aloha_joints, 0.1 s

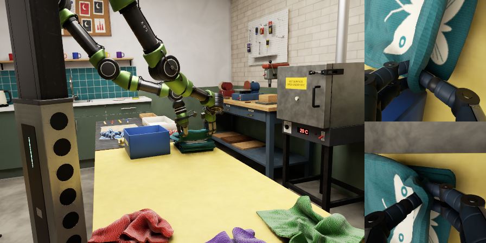R joints 10 26 41 71 -59 67, 670 -194 908, 32 25 -91, -40 -84 -37, 1, tips 0 -10 144, 12 8 146, -12 8 145. L joints -40 28 45 13 -60 93, 546 -115 903, 39 29 -88, -38 -82 -43, 2, tips 0 -3 141, 12 -22 145, -12 -20 146. Torso joints 836. Base. Camera -535 -1055 1227, 74 65 -17, 65 -76 -4
[-0.701, 0.497, 0.779, 0.232, -1.040, 1.617, 0.01, 0.000, -0.003, 0.141, 0.012, -0.022, 0.145, -0.012, -0.020, 0.146, 0.179, 0.445, 0.724, 1.235, -1.033, 1.176, 0.01, 0.000, -0.010, 0.144, 0.012, 0.008, 0.146, -0.012, 0.008, 0.145, 0.836, 0.000, 0.000, 0.000]

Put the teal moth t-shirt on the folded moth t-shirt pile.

[-0.712, 0.513, 0.735, 0.242, -1.011, 1.618, 0.00, 0.000, -0.020, 0.130, 0.012, -0.008, 0.140, -0.012, -0.002, 0.139, 0.191, 0.447, 0.704, 1.235, -1.036, 1.156, 0.00, 0.000, 0.013, 0.131, 0.012, -0.012, 0.136, -0.012, -0.010, 0.136, 0.836, 0.000, 0.000, 0.000]
